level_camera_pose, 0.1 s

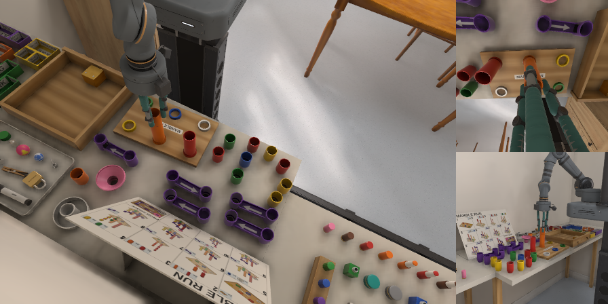R -143 644 468, 0 100 -1, -95 0 -32, 35. Base. Camera 791, 9 87 49, 99 -11 0
R464661367500600499405500468035 B500500500

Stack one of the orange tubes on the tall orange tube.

R464661367500600499405500468049
